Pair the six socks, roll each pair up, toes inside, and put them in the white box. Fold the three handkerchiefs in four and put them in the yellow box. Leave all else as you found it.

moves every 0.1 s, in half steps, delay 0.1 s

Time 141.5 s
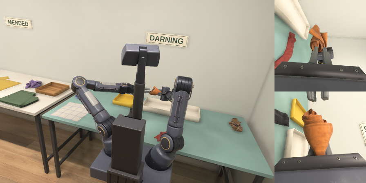C523 R554644585460519590502402522016e569585471 L534637568591518539519402499013e410613515

R531510511502498463500
R529510510504498462500
R528510511504498462500e481502514
R527510510505500463500
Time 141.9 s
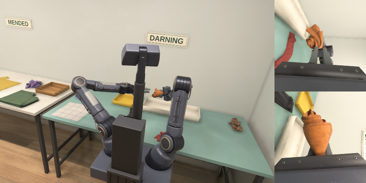C523 R560646587464527590476405519016e568585472 L534637568591518539519402499013e410613515

R526510512505500463500
R527510513505498463500
R526510515504498462500
R526510515505498463500
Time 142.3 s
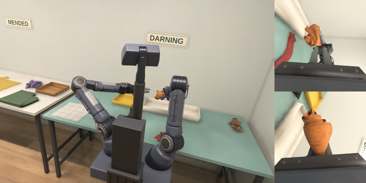C523 R566648591471532590451414515016e564585475 L534637568591518539519402499013e410613515

R523510515505498463497
R525510516505500463500
R522510517504500462500
R522510517504498462500
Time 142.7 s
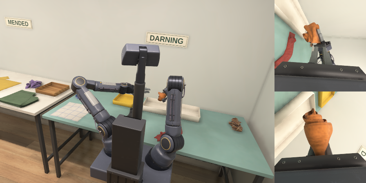C523 R571651594480536591430430512016e560587479 L534637568591518539519402499013e410613515

R521510519505498463500
R522514521501496465500e472516532
R519514522497492465500e478518533
R521516523492490464500e485518533
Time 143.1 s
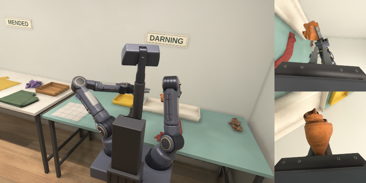C523 R575654599487539591414450509016e554589484 L534637568591518539519402499013e410613515

R520516525491490466500e490520534
R519516526491490466500e489522536
R520518528491488466500e486524539
R520518528491488466500
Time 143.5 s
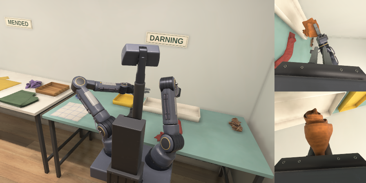C523 R579658605491547588403475504016e552593491 L534637568591518539519402499013e410613515

R519518526491488466500
R519518526491488466500
R519518526493488467500
R520520528492488464497
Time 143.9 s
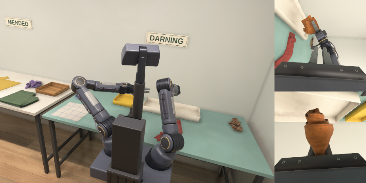C523 R583662611496554584400499496016e549599499 L534637568591518539519402499013e410613515

R517520528492490464500
R517520528492490464500
R519520526491488466500
R519520526491488466500
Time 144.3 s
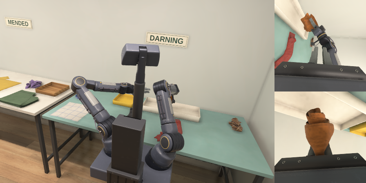C523 R586666618504559581404523487016e545605506 L534637568591518539519402499013e410613515

R516522527493488467500
R516524527490484467500
R517524525488480471500
R516526527487478472500
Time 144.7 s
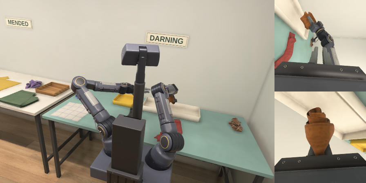C523 R590671624510563577414544475016e544613513 L534637568591518539519402499013e410613515

R516526527489478473500
R514528526489478473500
R514530526487478472497
R513530528487478472500
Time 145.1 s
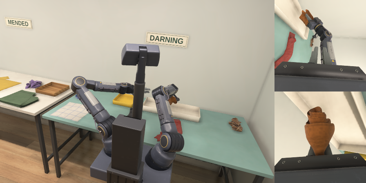C523 R593678630511568573429556458016e547621520 L534637568591518539519402499013e410613515

R513530528487478472500
R511532527487478472500
R512532525489478473500
R512532525489478473500
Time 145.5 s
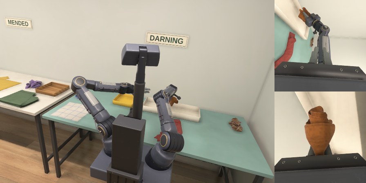C523 R595685636514573567449563442015e551632526 L534637568591518539519402499013e410613515

R512532525486478474500
R510532525487478472500
R509532523488480475500
R506522513492486483500
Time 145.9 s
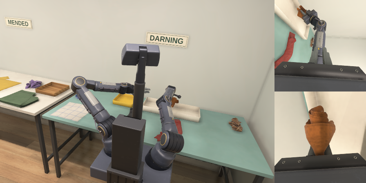C523 R597692642518576563472565429015e559644531 L534637568591518539519402499013e410613515

hold
hold
hold
hold
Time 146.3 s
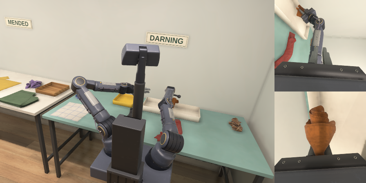C523 R598694643519577561478564427015e563649532 L534637568591518539519402499013e410613515

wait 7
R499500497
R500510500
R499520502
R499526502
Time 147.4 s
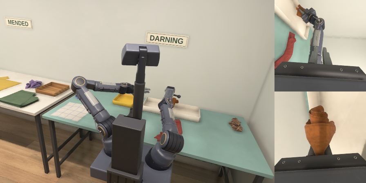C523 R597695644519576562478564427015e564650532 L534637568591518539519402499013e410613515

R497526501
R498526499
R498526499
R499526494
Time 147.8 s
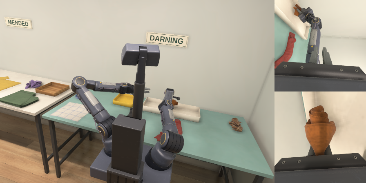C523 R597700645519576562478564427015e564654533 L534637568591518539519402499013e410613515

R498524489
R495520482
R494518477
R495518478
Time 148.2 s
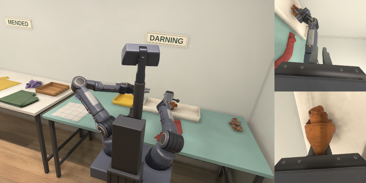C523 R596706643519576562478564427015e560653533 L534637568591518539519402499013e410613515

R495520482
R498514489
hold
hold
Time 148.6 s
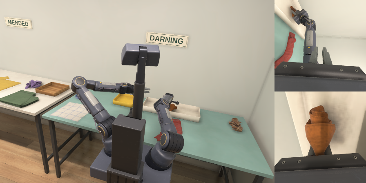C523 R595710640519576562478564427015e555651532 L534637568591518539519402499013e410613515

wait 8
R501496498500498500540
R502494501
R503494502502500501500
R502496501
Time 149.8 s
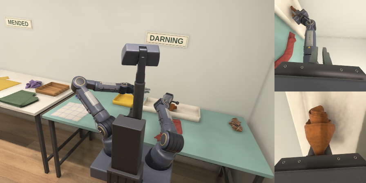C523 R595709640518576562478564427015e556651532 L534637568591518539519402499013e410613515

R499496502
R493496500
R488498500
R480496501
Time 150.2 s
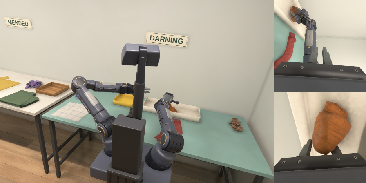C523 R595709641518576562478565427055e556652532 L534637568591518539519402499013e410613515

R473494504
R469492504
R467490503
R467486500
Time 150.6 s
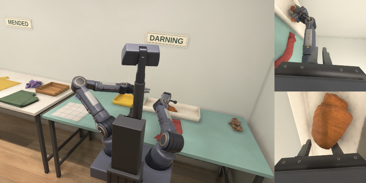C523 R590708642518576562478565427055e554652532 L534637568591518539519402499013e410613515

R468476494
R470464488
R476448482
R484436477
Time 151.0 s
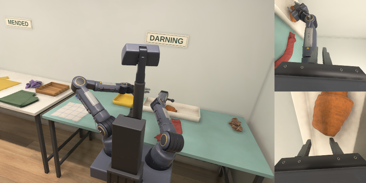C523 R583704642518576562478565427055e548649531 L534637568591518539519402499013e410613515

R489430476
R495434478
R498458484
hold
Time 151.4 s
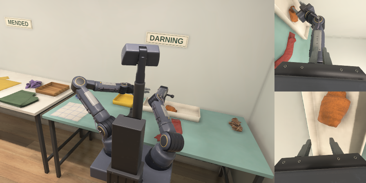C523 R580690638518576562478565427055e543639527 L534637568591517539519402499013e410613515

hold
hold
R501498498
hold
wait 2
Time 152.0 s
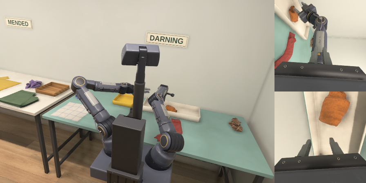C523 R580689637518576562478565427055e543638527 L534637568591518539519402499013e410613515

hold
L502498497498500499500
L502498497495498497500
L501498498489498495500
L501498496483498493500
L499496497478496490500
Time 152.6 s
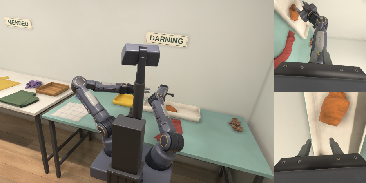C523 R580689637518576562478565427055e543638527 L534637568591517538517402505013e410613515

L502496497473494487500
L501496498465492484500
L502496497459492483500
L501496498454492479500
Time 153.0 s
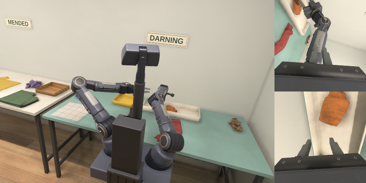C523 R580689637518576562478565427055e543638527 L534637568591517539506404527013e410613515

L501496498450492477500
L501496498444490476500
L501494496438488474500
L501494496433488471500
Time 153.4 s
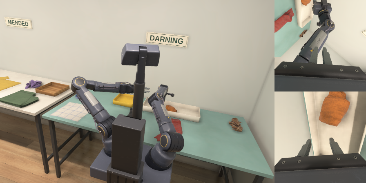C523 R580689637518576562478565427055e543638527 L534636568591516539488422561013e410614516

L501494498429488470500
L501496498424486467500
L502494497419486464500
L501494496414486463500
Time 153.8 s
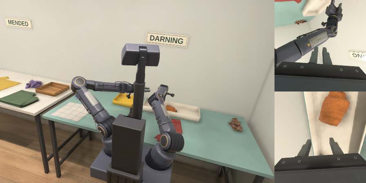C523 R580689637518576562478565427055e543638527 L534635568591516539467469589013e410613515

L501492498413486462500
L501492498406484460500
L501494498401484457500
L501492498400484456500
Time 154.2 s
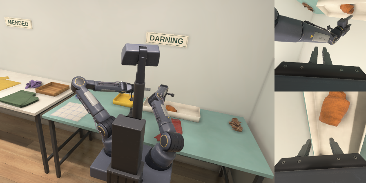C523 R580689637518576562478565427055e543638527 L534634569591515539459539582013e410613515

L502492497396484454500
L501492498390484452500
L501492496388484453500
L499490497386484452500
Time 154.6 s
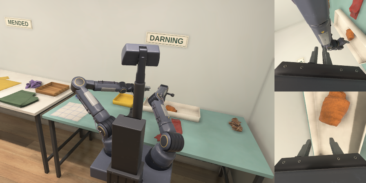C523 R580689637518576562478565427055e543638527 L534633569591513538477594524013e409614515

L501490498384484451500
L502490497381484448500
L502490497377484446500
L501490498376484445500
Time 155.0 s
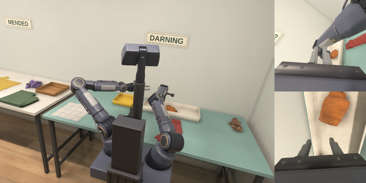C523 R580689637518576562478565427055e543638527 L534631569592512538513582444013e409615516

L501490498375484447500
L499490497371486445500
L499490497371486445500
L499490497371486445500
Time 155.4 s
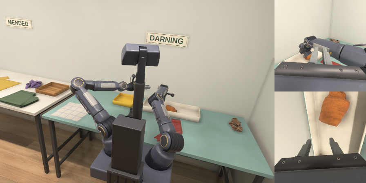C523 R580689637518576562478565427055e543638527 L534629569592510538539496408013e408615515

L501490498373486446500
L501490498373488446500
L501490498371488445500
L499490497372488443500
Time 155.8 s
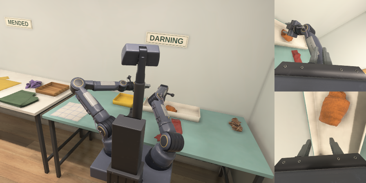C523 R580689637518576562478565427055e543638527 L534628569592509538526414457013e408615515

L499490497370488443500
L499490497376490445500
L501490498376490445500
L501492498376492445500
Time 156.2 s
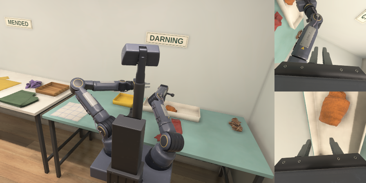C523 R580689637518576562478565427055e543638527 L533626569592507539487412546013e408616515

L501490498377492446500
L499490497381492448500
L499490497383492449500
L499490497383494449500
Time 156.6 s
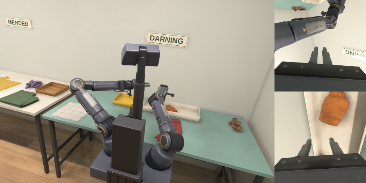C523 R580689637518576562478565427055e543638527 L533624569592505539462489592013e407617516

L499492497389494451500e499502502
L501492498392494453500e496512509
L500492500395496453500
L499490497398496455500
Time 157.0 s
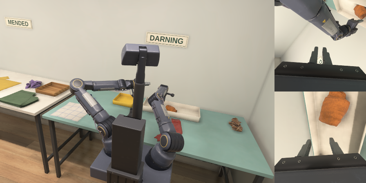C523 R580689637518576562478565427055e543638527 L533623570592504539470570565013e407617516

L499492497401496457500
L501492496405496459500
L501492498409496460500
L501492498413498462500
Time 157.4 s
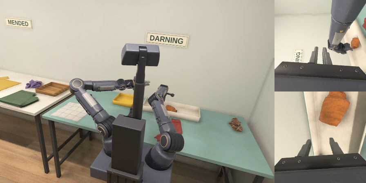C523 R580689637518576562478565427055e543638527 L532621570592503539497600500013e407617515

L499494497419498464500
L499494497422498466500
L501494496429500470500
L501494498432500470500
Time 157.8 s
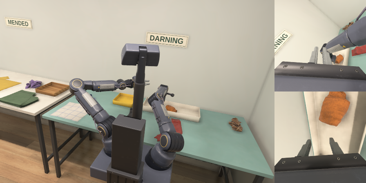C523 R580689637518576562478565427055e543638527 L532620570592502539522581446013e407617515

L501494498438500471500
L502494497443498474500
L501494496448500478500
L501496496453500481500
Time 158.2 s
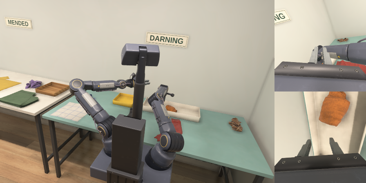C523 R580689637518576562478565427055e543638527 L532619570592500539535544417013e406618516

L499496497459500483500
L501496498465500484500
L501496498471500486500
L502498497476500489500
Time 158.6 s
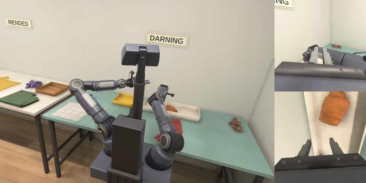C523 R580689637518576562478565427055e543638527 L532619570592500539539514409013e406618516

L501498496481500492500
L501498496489500495500
L502498497495500497500
L502498497
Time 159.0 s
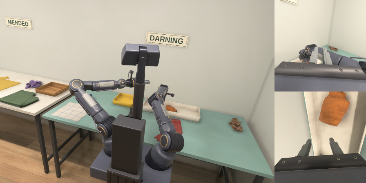C523 R580689637518576562478565427055e543638527 L532619570592500539539500408013e406618516

hold
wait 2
R504498498502502504500
R513496499506510513500
R525492502514518526500
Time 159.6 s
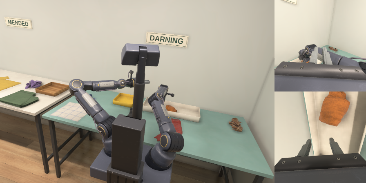C523 R580689637518576562477565427055e543638527 L532619570592500539539500408013e406618516

R538486504523528539500
R551482502528538549500e541470496
R562480500533548560500e548466493
R577478495538558570500e557460490
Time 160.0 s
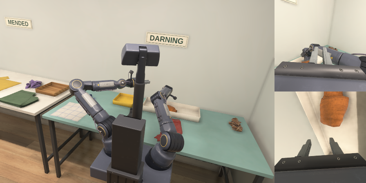C523 R587687638512571569448564444055e548634526 L532619570592500539539500408013e406618516

R592478484541568580500e563456484
R602482471541578587500e567452477
R609490454541588594500e572450471
R605502435537594596500e573450464
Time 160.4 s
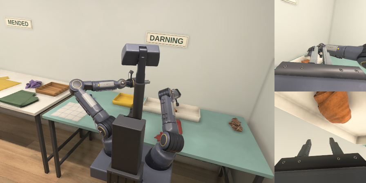C523 R605683636514556582404529496055e561624523 L532619570592500539539500408013e406619516

R595518414532598597500e573450454
R575532393526600599500e572448449
R544546378519600599500e567450441
R509556362510600598500e565450433
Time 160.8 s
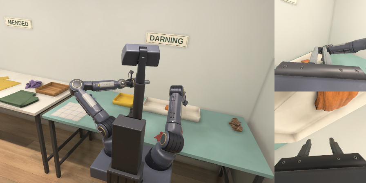C523 R625686620534553578430459558055e576613514 L532619570592500539539500408013e406619516

R469560353500594591500e564454427
R436548353491584583500e558458426
R409538347485580578500e550460423
R392524348478570570500e542466425
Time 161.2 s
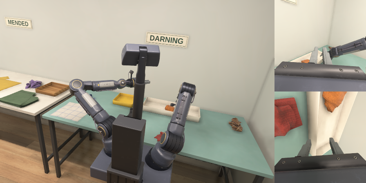C523 R621697591537575554516437576055e588603499 L532619570592500539539500408013e406619516

R387510355473560559500e533472428
R385498358470550550500e525476433
R393490368468540541500e518480440
R410486382470532531500e514484449
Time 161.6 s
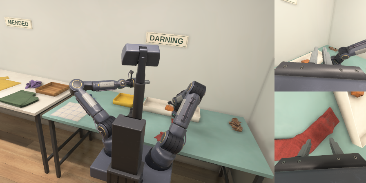C523 R598699560518595526571469564055e595596483 L532619570592500539539500408013e406619516

R425484396475526524500e510488456
R442484414476520518500e506490466
R458488437482512512500e504494476
R472492458488508507500e502496487
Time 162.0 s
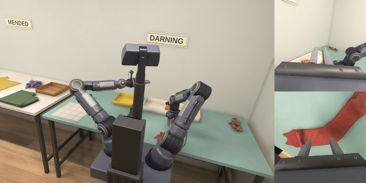C523 R582696538503600506586494551055e596593473 L532619570592500539539500408013e406619516

R489496481
R499498494499500502500
hold
hold
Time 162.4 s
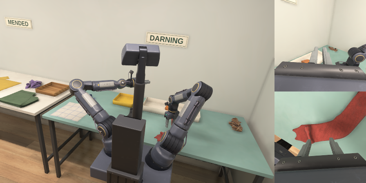C523 R578695533500600500588500548055e597592471 L532619570592500539539500408013e406619516

hold
hold
R500498500
hold
R500500500
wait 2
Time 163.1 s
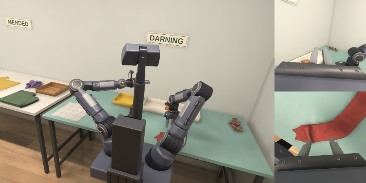C523 R578695533500600500588500548055e597592471 L532619570592500539539500408013e406619516

R499500497500500500486
R499512497
R499526497
R500534500
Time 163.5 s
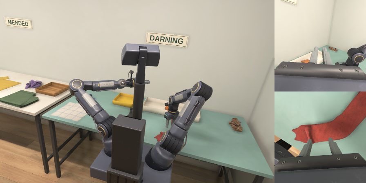C523 R578697533500600500588500548043e597592472 L532619570592500539539500408013e406619516

R499536497
R499536497
R499532497
R499518497
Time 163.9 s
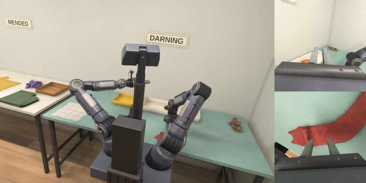C523 R578705533500600500588500548041e598595476 L532619570592500539539500408013e406619516

R499506497
hold
hold
R500510500
R500522500
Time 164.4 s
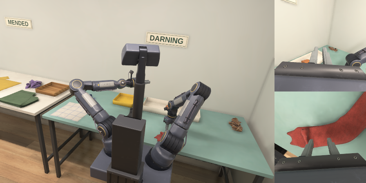C523 R578707533500600500588500548041e598595478 L532619570592500539539500408013e406619516

R501530498
R501530498
R501528498
R499526497
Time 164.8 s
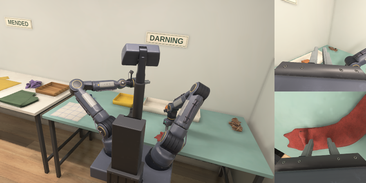C523 R578712533500600500588500548041e598597482 L532619570592500539539500408013e406619516

R501516498
hold
hold
R498498499
